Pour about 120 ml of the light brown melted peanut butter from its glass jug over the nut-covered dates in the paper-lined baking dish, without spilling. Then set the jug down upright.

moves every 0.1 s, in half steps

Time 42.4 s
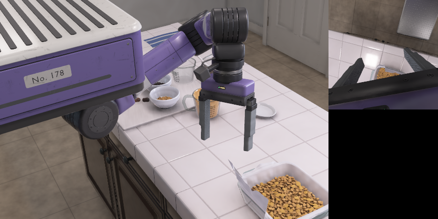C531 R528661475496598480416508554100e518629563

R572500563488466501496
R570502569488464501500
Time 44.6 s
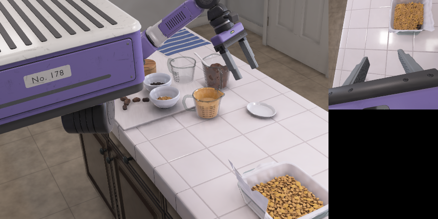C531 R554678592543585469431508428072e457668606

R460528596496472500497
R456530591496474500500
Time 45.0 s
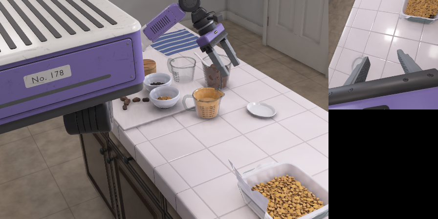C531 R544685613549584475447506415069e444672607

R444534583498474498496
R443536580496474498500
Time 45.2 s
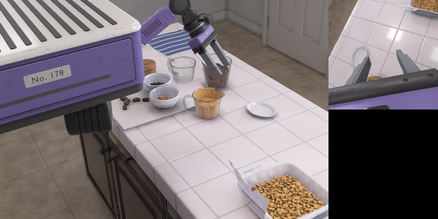C531 R538689622552583479456505410065e437675607

R439536578496474500497
R435538574498476500500
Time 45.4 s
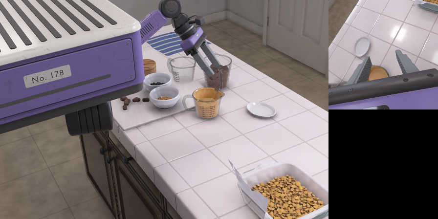C531 R531694631554582483465504406062e431678605

R433540570498476500500
R429542567498476502500
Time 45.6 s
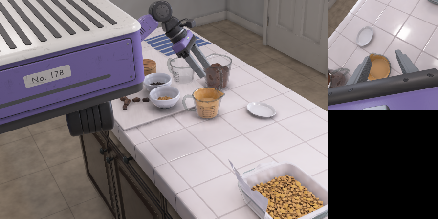C531 R523699639556582487473503404062e425682604

R428542563498476502495e457530483
R432538554498478500500
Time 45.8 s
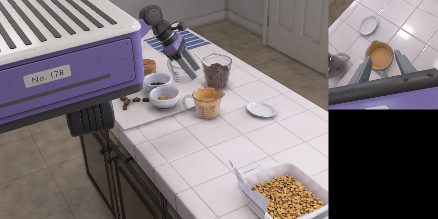C531 R515704646556582491482501402057e420685602

R441532542498482500500
R456524531498486500500
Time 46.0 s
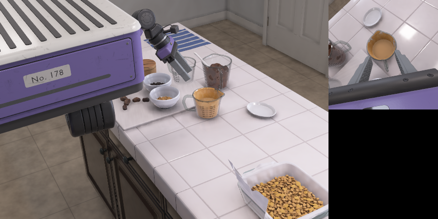C531 R509707650557582494488500401057e416687600

R473514518500490500500
R486506507
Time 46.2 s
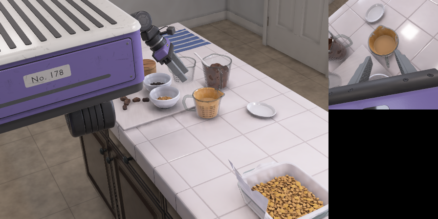C531 R506709652558582495491500400057e414689599

R494500502500498500497
R498498498500500500497
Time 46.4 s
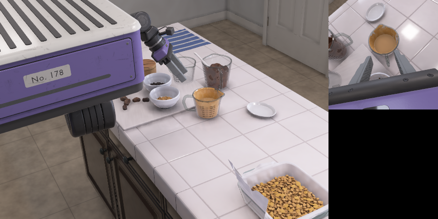C531 R506709652558582495492500400054e414689599

R500496498
hold
hold
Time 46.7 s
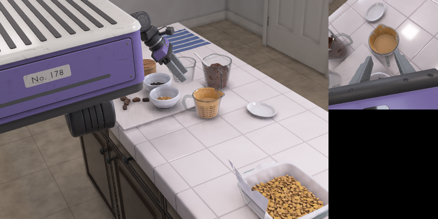C531 R506709652558582495491500400054e414689599

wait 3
R500494494
hold
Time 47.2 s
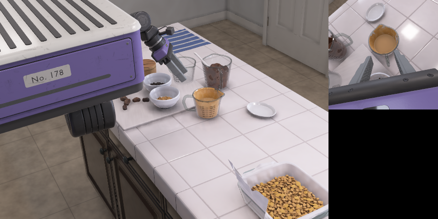C531 R506709652558582495491500400054e414689599

hold
hold
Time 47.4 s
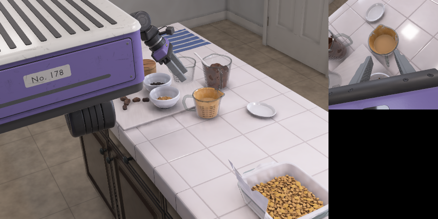C531 R506708652557582495491500400054e414689599

R502506498500500502496
R504516498
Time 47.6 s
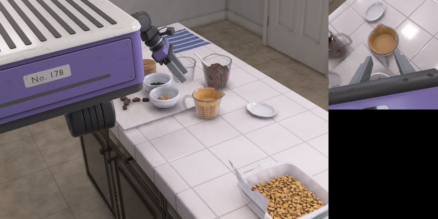C531 R506710652557582495491500400051e414689599

R506534496500502504500
R508550495502502506500
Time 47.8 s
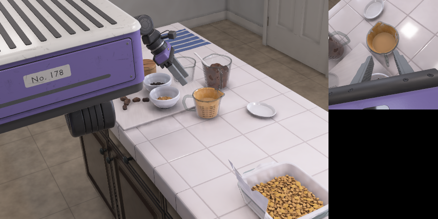C531 R507714652555583495491500400050e415690599

R510564495501502508500
R510572497501502508500
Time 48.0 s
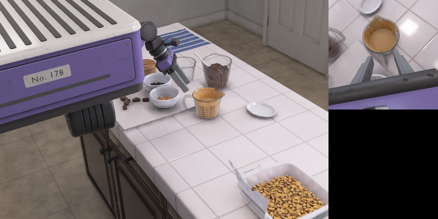C531 R508722651553585495490500401050e416693598

R508576497501502508500
R506574494
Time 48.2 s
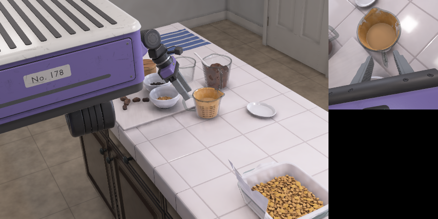C531 R509731651550586494489500401050e417696597

R504566496
R500556496500500502492
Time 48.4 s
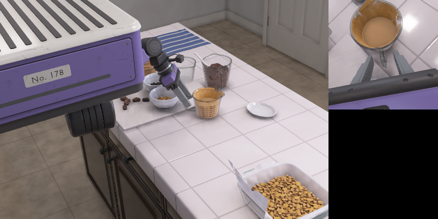C531 R509738651550586494489500401050e417699595

R500538498
R500522498
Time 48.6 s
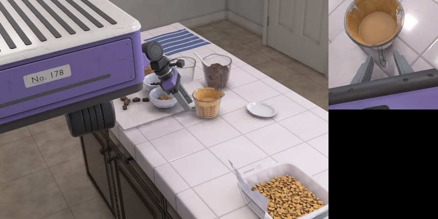C531 R509742651550587494489500401050e418701595

R500508498
hold
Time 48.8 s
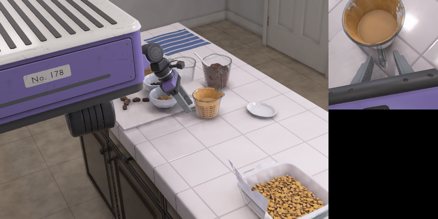C531 R509743651550587494489500401043e418702594

hold
R500496498502500500460
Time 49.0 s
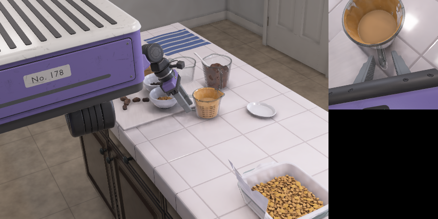C531 R509743651550587494489500401032e418702594

R500496498502500500460
R500496498500500500479
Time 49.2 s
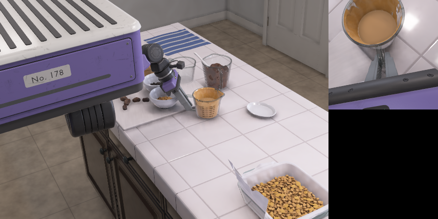C531 R509743651550587495489500401011e418702594

hold
hold
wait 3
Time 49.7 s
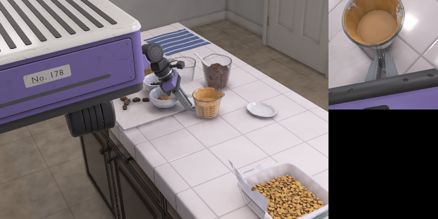C531 R509743651550587494489500401012e418702594

R500488498
R500476498
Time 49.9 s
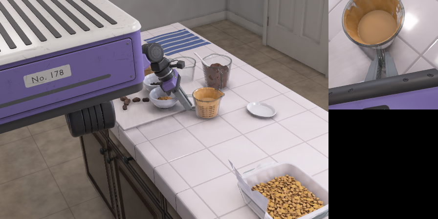C531 R509742651548587495489500401012e418701594

R500454498e500488506
R500436496
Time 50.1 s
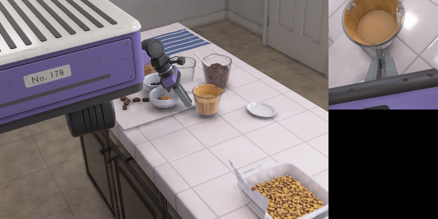C531 R509737651548587495489500401012e418700595

R503416492
R505408482500504496500
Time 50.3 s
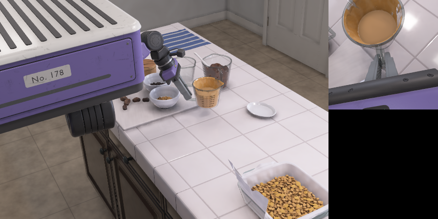C531 R509728650548587495489500401012e418696597

R513420459500510498500
R522438433500518500500
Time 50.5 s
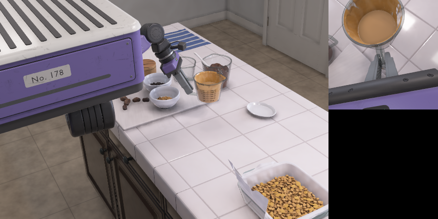C531 R511721645547588493484500401012e418692599

R529456418500522502500
R532472412500522502500
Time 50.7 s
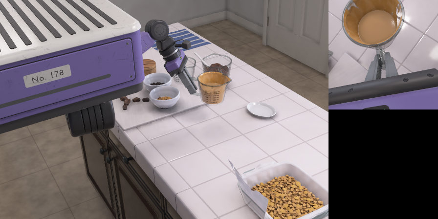C531 R515718636544589489475500403012e419690600

R534484408500524502500
R536488408500524502500e526510502
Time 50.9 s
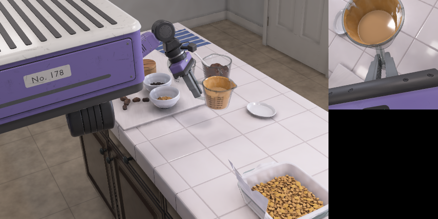C531 R519717626541590485466500406012e420690600

R536490410502522504500
R538490410502522504500
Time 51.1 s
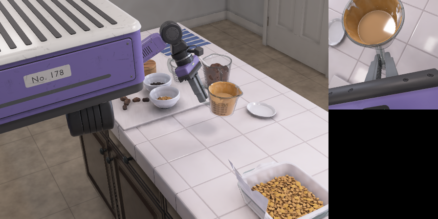C531 R523716616537591483459500409012e424691601

R538488410502524504500
R538488412504524506500
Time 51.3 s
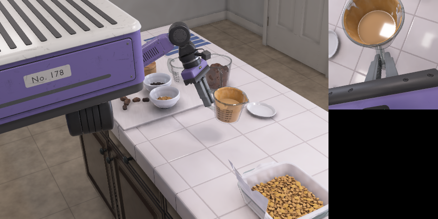C531 R527716607533593481450500413012e428689602

R538488414505522508500e539462517
R538486414505522508500e543454517
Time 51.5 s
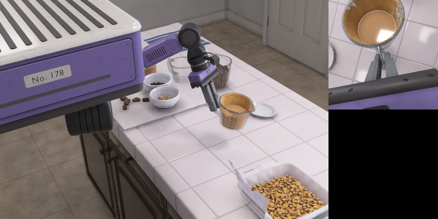C531 R531715598527595482443500418012e433685604

R538484414505522508500e557464512
R542484415505520508500e568472506
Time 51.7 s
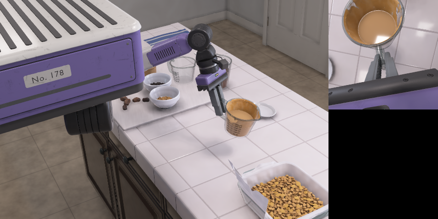C531 R536714589521596482436500423012e440681605

R542484417507520509500e570454507
R542484417507522509500e570438505
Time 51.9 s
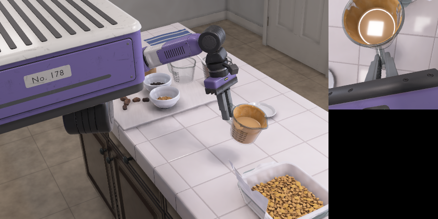C531 R541713580516598485430500428012e449676606

R541484419510520507500e576448497
R541484419510520507500e587476486
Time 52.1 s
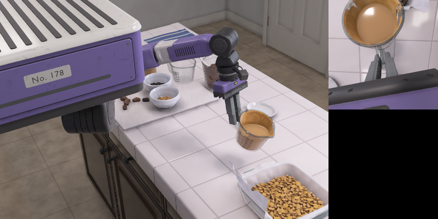C531 R545712571511599488425500434012e458669606

R541486419509520509500e596488476
R543486419508518507500e590466474
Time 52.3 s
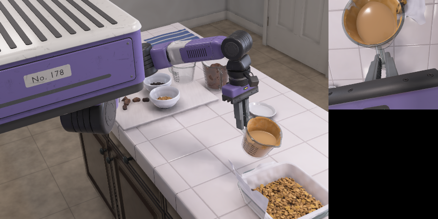C531 R550711562506599492420500440012e469667604

R541486419508518505500e586436470
R539484422510518505500
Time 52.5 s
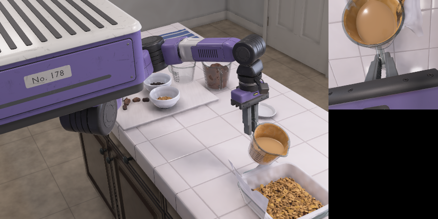C531 R555710554503600496416500445012e479660600

R534486434510516505500e575450461
R530488446508512503500
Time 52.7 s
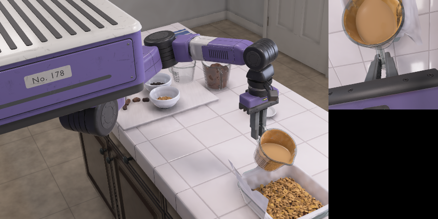C531 R559710547500600500413500450012e488655596

R520490463504508500500
R510492477
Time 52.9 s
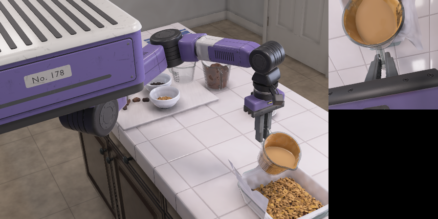C531 R561709544499600502412500452012e493653593

R505492490498502500500
hold
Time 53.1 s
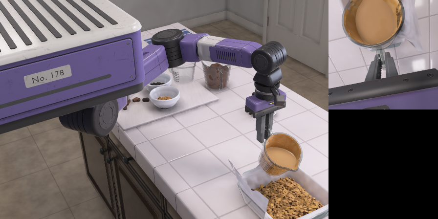C531 R562709543499600502412500453012e494652592

R498494498
hold
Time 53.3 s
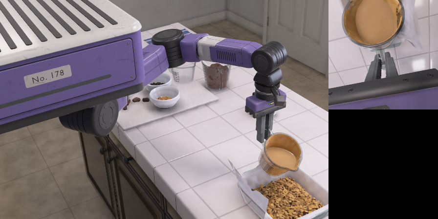C531 R561709543499600502412500453012e494652592

hold
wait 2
R498494500
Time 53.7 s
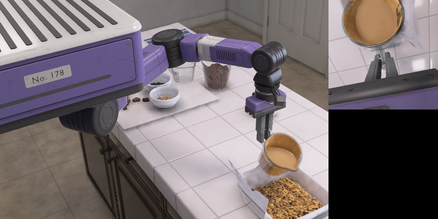C531 R561709543499600502412500453012e494652592

hold
hold
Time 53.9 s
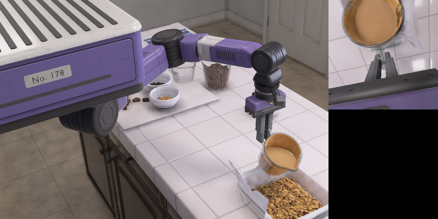C531 R561709543499600502412500453012e494652592

R498494498
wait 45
R500492498500500500500e506486494
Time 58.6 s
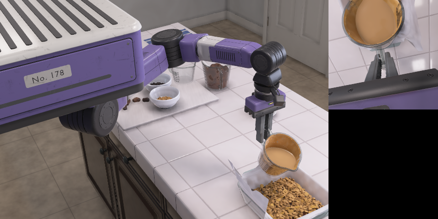C531 R561709543499600502412500453012e494652592

R500490496504500502500e509468491
R500486494510500505500e517452481
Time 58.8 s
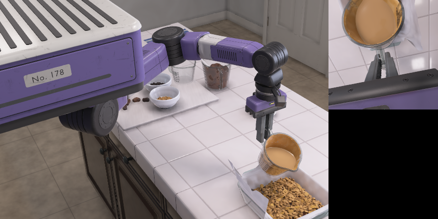C531 R561709543497600504412500453012e495649591

R500486494514500505500
R501486492514500505500e530464470
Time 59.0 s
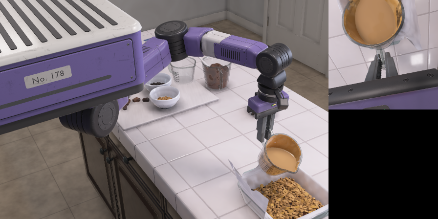C531 R561708543495599510412500453012e498644588

R500488494512500507500e528466470
R502488494510500505500e524466472
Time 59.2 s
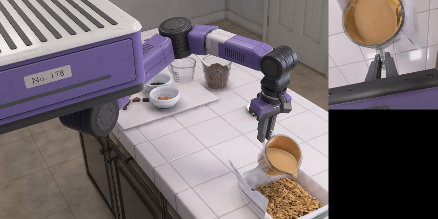C531 R562708542491598516412500453012e501640585

R502488494508500503500e520472475
R500488494508500503500e517482479
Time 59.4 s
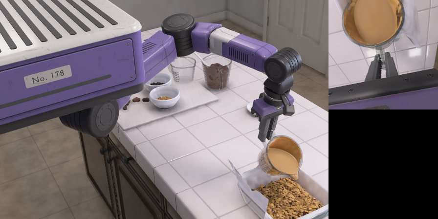C531 R562707541490597520412500453012e504637582

R500490496508500503500e517486479
R502490494508500503500
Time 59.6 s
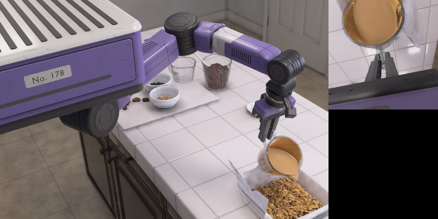C531 R562707541488596524412500453012e506636580

R500490494508500505500
R501490492508500505500
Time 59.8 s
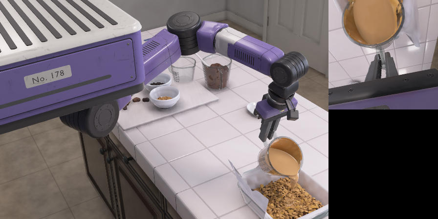C531 R562706541486595527412500453012e508635578

R503492492508500503500
R502492494506500502500
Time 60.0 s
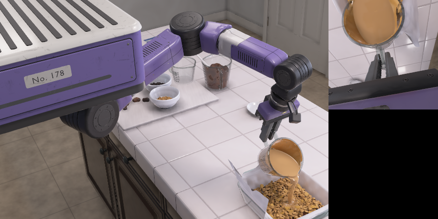C531 R563706540484594531412500453012e510634575

R500492494504500502500
hold
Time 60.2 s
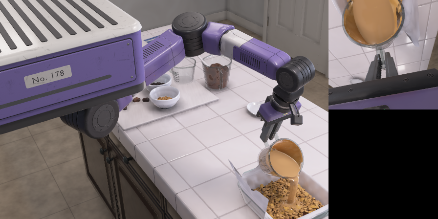C531 R563706540483593532412500453012e511634574

R500494498500500500500
hold
